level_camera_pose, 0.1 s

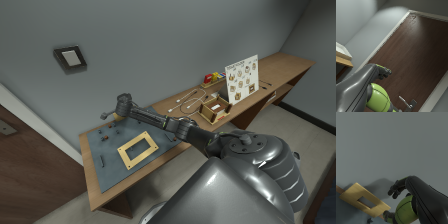R -256 501 547, 0 90 44, -47 -39 79, 36, tips 15 21 124, 24 72 125, 6 72 125, -10 40 66, -22 39 59. L -485 245 -182, -24 0 97, 92 33 23, 96, tips 15 12 123, 21 -106 124, 4 -106 125, -13 -107 122, -28 -104 102. Base. Head -40 45. Camera 632, 0 71 70, 100 0 0
R436625387500590544453461579036t500500500i500500500m500500500r500500500l500500500 L379561204476500597592533523096t500500500i500500500m500500500r500500500l500500500 B500500500 E500500

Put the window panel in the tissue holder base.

R431628387498589545448461576036
